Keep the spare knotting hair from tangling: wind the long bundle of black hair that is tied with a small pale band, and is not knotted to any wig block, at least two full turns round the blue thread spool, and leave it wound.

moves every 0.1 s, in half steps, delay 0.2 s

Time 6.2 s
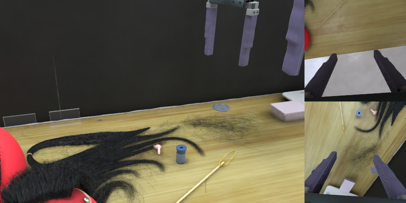C525 R539549403500600500440500580080e569474448 L550530334501600506597498522080e569477279

hold
R500506500 L500506500
R500518500e500518500 L500518500e500518500
R500536500e500536500 L500536500e500536500
R500550500e500550500 L500550500e500548500
R500558500e500554498 L500558500e502552500
R500554500e500552498 L500554500e502550500
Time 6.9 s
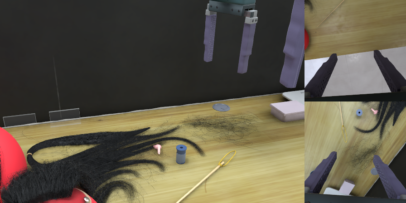C525 R539554404500600500440500580080e569478448 L551535334501600507597498522080e569480279

R500546500e500546500 L500546500e500546500
R500540500e500542502 L500540500e500544500
R500532500e497538504 L500532500e498540500
R500518500 L500518500
hold
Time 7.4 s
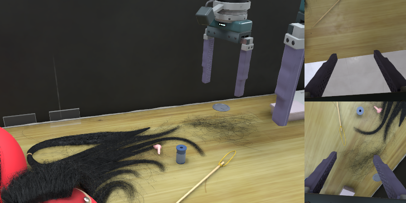C525 R539567403500600500439500580080e569490448 L551547334501600507597498522080e569492279

hold
hold
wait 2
R500500498
R506504491494496497500
R514508476487492494500
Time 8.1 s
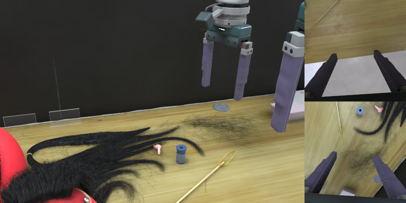C525 R539568404500600500440500580080e569493448 L550548334501600507597498522080e569495279

R527514460477486490500
R537516441468482488500
R541514426459478489500e504502501
R541508414451480491500e504500503
R539500407444482494500e506500503
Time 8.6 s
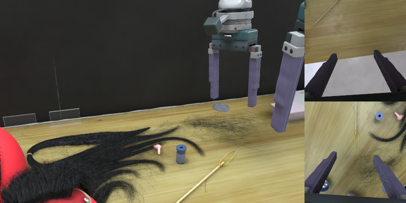C525 R545570394507598483432518571080e570494448 L550548334501600507597498522080e569495279

R528494408439490500500e510502504
R512488411440498508500e510504502
R491486423442508516500e512504502
R469486444451516524500e512504502
R448496471464526530500e512504502
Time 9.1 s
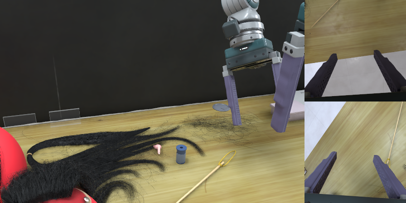C525 R551569370509577437425547547080e572495449 L550548334501600506597498522080e569495279

R436508497478534535500e512504502
R429520524491538537500e512504502
R430532553506540538500
R437540572518538534500e510502502
R451542585526534527500e506500501
